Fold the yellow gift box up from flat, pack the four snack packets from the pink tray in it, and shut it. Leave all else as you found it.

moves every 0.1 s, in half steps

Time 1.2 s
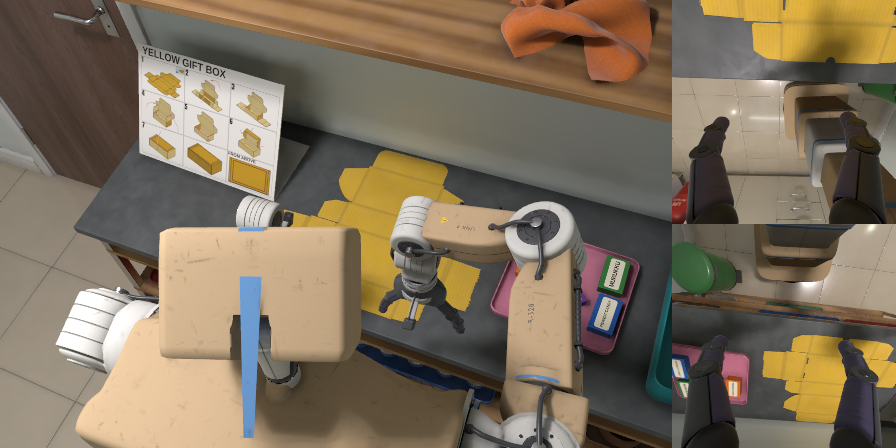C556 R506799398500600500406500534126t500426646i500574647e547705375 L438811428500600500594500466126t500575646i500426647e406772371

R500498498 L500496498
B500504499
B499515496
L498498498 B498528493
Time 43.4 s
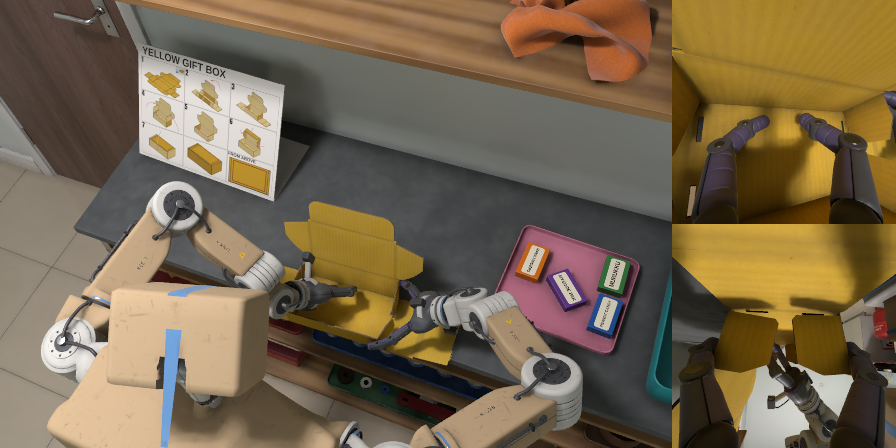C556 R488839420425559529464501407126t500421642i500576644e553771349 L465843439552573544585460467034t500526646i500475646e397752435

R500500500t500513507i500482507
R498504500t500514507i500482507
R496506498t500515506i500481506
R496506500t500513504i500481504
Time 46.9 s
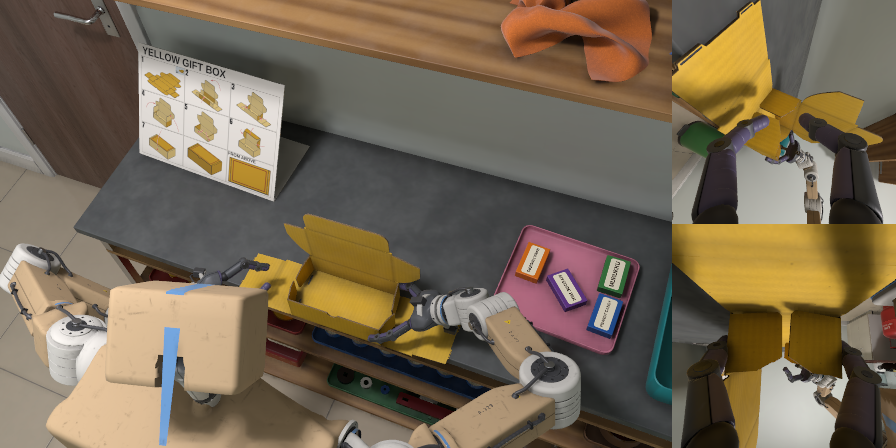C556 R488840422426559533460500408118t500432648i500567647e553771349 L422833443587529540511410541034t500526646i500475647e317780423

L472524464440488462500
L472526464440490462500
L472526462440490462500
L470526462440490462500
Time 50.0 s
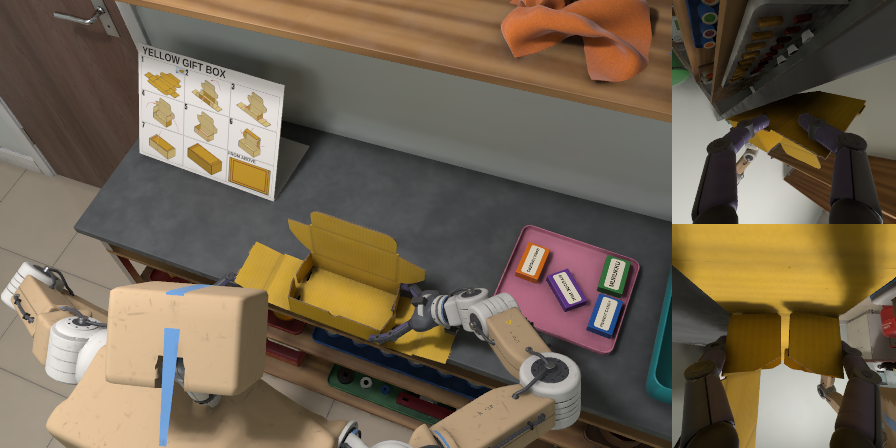C556 R489840422426559532460500408119t500431647i500567647e553771349 L415843440593517534476457587034t500525646i500475647e316789418

L514486522554506528500
L514486522552504526500
L516486522554504526500e514492518
L516486522554506528500
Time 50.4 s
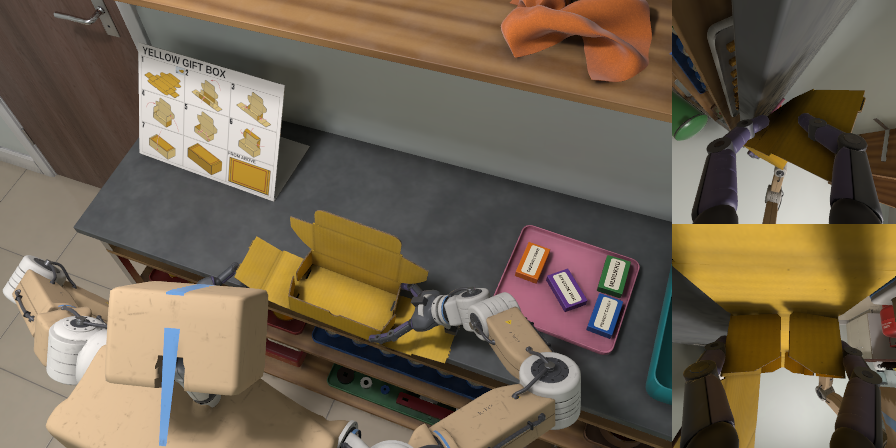C556 R489840422426559532460499408120t500431647i500567647e553771349 L418841445590520538490424564034t500525646i500475647e317787420

L516484524554506528500
L516482522552504528500
L516482526554504528500t500502501
L520484526554506528500
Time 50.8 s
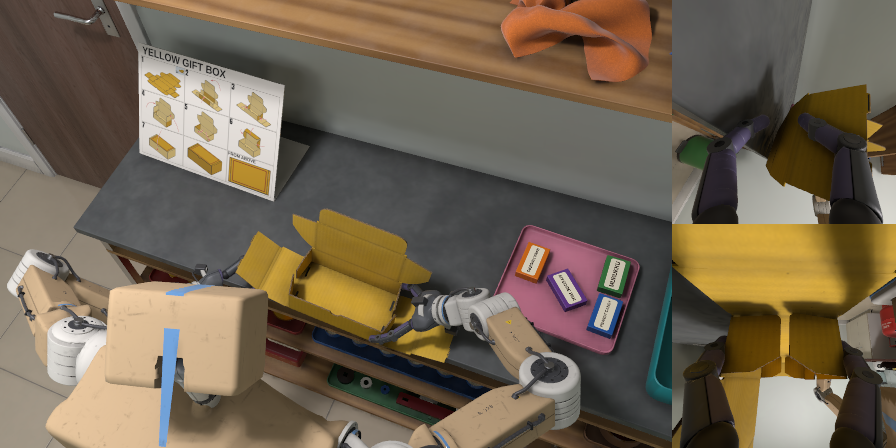C556 R489840422425559532460499408121t500431646i500568646e553771350 L421838451587523544511404526033t500525646i500475647e319785423

L522480522554504528500
L532474518550504526500
L544468514544504522500t500502500
L556466504532504516500e542504528
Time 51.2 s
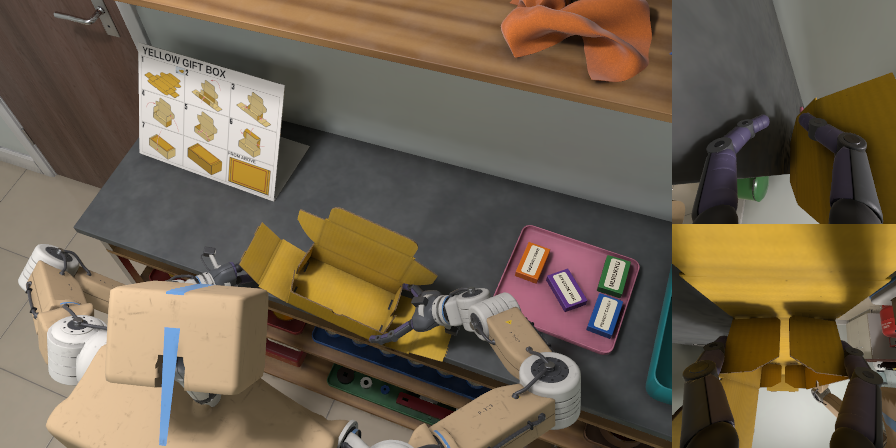C556 R489840422426559532460499408122t500430646i500568646e553771349 L427833455585521548527404496034t500526646i500475647e324786426

L560468494520502512500
L562474486514500512500
L556482480508500514500
L548490480510498522500
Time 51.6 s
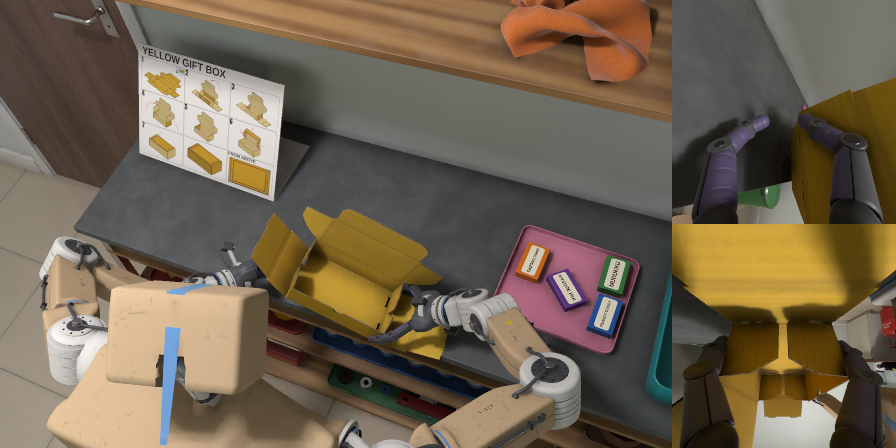C556 R489840422426558532460500408121t500429646i500567646e553771349 L439828453583524551536408484031t500523645i500475647e332787430

L542494480514500532500t500502501
L538500478518502544500
L532506478520502552500t500510503e564472534
Rt500522506i500465504 L528510476520504556500t500515504e570464536
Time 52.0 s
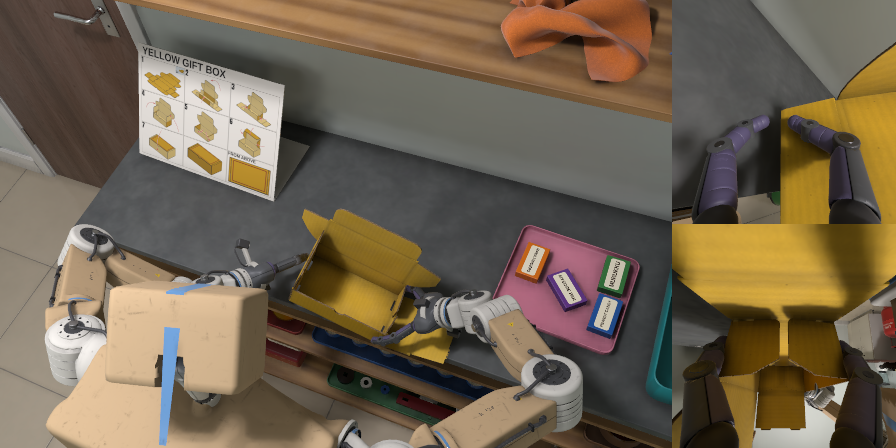C556 R490841421426559533459499409121t500430646i500567646e553771348 L444829452572541556563427473021t500512641i500475647e341785435

L526510478520504556500t500520506e568468530
L522510478518504550500t500523506e554504510
L524514476518504546500t500522505e548564484
L526518476518502544500t500522504
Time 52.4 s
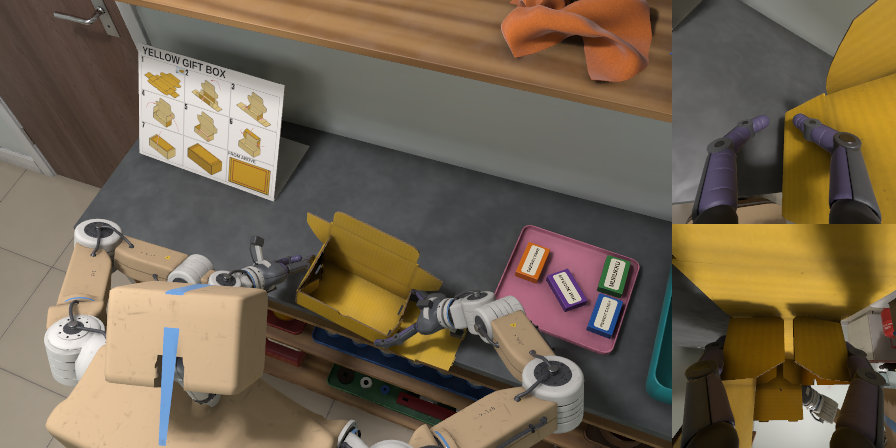C556 R492841421426560532459499409123t500431647i500571645e554771348 L445829452558554561581452465027t500519645i500475647e348784437

L526526478522500552500t500523503
R500496500500500500500 L500498498498500494500t500521503i500503500e496472512
Lt500521502e478400550
R488498508 Lt500519501
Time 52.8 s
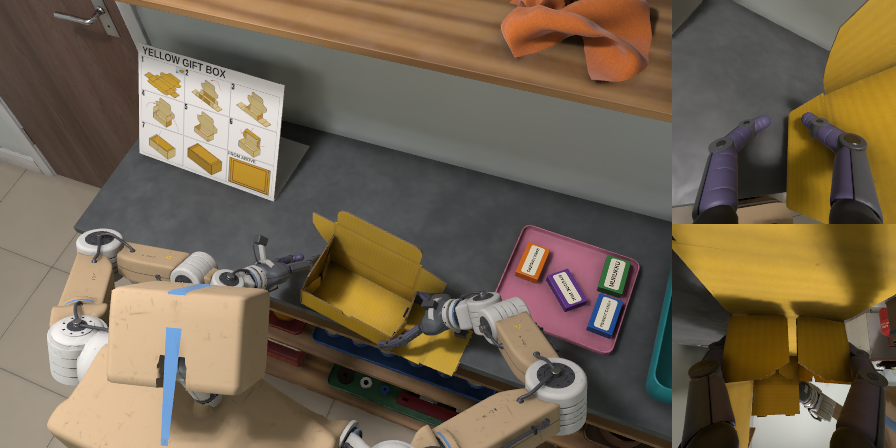C556 R493840420425558532460499408122t500434648i500573644e554771347 L446828451559554560580454463035t500529648i500477647e347789435

Rt500517503i500461506 Lt500511500i500501500
Lt500506500
Lt500505500
R494498500 Lt500503501
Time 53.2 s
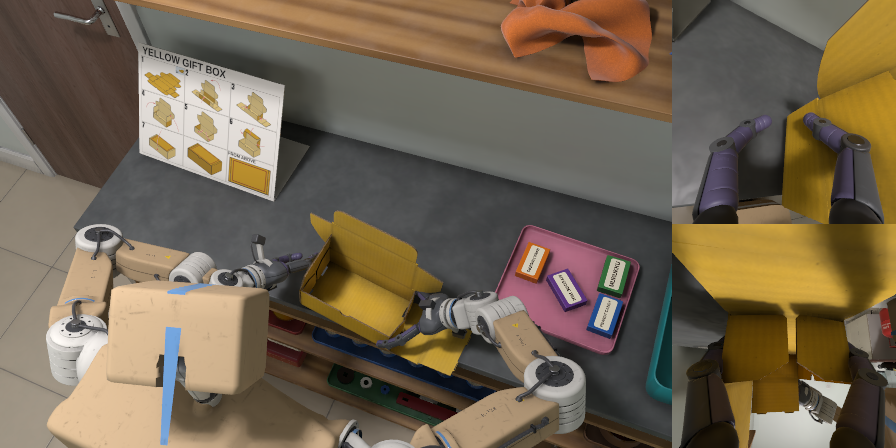C556 R493841420426559532460499409121t500434648i500572644e554771347 L445828452558553562581453464037t500531647i500478647e347786436

Lt500502501
Lt500501501
Lt500500501
Lt500499500
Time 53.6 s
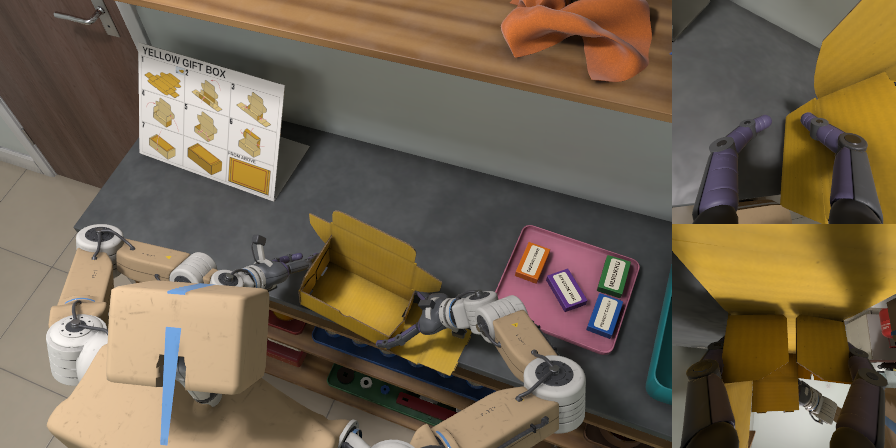C556 R492841421426559532460499409121t500434648i500572644e554770348 L445828452558553562581453464034t500528647i500478647e348787436

Lt500499500
Lt500499499
Lt500499499
Lt500499499
